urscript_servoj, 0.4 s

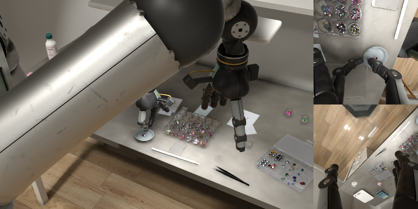R joints 121 -2 -118 77 -68 36 79, 559 37 341, 0 0 -100, 0 100 0, 126, tips 0 -75 145, 23 74 147, 0 74 147, -23 74 147. L joints 8 7 23 96 13 -109 12, 458 431 35, -5 -5 -100, -67 -74 7, 9, tips 0 14 145, 23 -100 132, 0 -13 147, -23 -100 132. Torso joints 774. Camera 283 -529 860, 17 78 -60, 97 -24 -4
servoj([2.1088, -0.0384, -2.0583, 1.3515, -1.1934, 0.6305, 1.3767]) # right
rq_move(0) # right
set_thumb([0.000, -0.075, 0.145]) # right
set_index([0.023, 0.074, 0.147]) # right
set_middle([0.000, 0.074, 0.147]) # right
set_ring([-0.023, 0.074, 0.147]) # right
servoj([0.1439, 0.1141, 0.3970, 1.6681, 0.2276, -1.9100, 0.2046]) # left
rq_move(236) # left
set_thumb([0.000, 0.014, 0.145]) # left
set_index([0.023, -0.100, 0.132]) # left
set_middle([0.000, -0.013, 0.147]) # left
set_ring([-0.023, -0.100, 0.132]) # left
set_torso([0.774])

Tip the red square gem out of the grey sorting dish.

servoj([0.1701, 0.1168, 0.4094, 1.5991, 0.2234, -1.9005, 0.1918]) # left
rq_move(229) # left
set_thumb([0.000, 0.016, 0.145]) # left
set_index([0.023, -0.104, 0.129]) # left
set_middle([0.000, -0.014, 0.147]) # left
set_ring([-0.023, -0.103, 0.128]) # left
